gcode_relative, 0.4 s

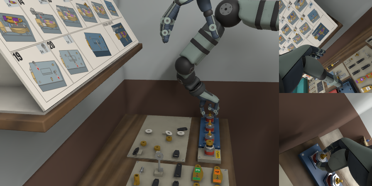R 370 -430 843, 0 0 -100, -100 -9 0, 17, tips 12 20 104, 13 61 106, 5 37 53, -9 36 47. L 488 20 1233, 0 0 -100, -100 0 0, 81, tips 13 10 103, 18 -89 104, 3 -89 105, -11 -90 102. Base. Camera 537 585 1320, 10 -93 -34, -99 -9 -6

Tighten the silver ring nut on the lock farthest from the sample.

T1 G91 G1 X-1.0 Y0.6 Z-0.4 A0.1 B0.2 C46.9 S24.2
T1 M100 (thumb) 0.5 -5.8 0.2
T1 M100 (index) 0.8 5.5 0.2
T2 G91 G1 X-0.2 Y0.3 Z0.1
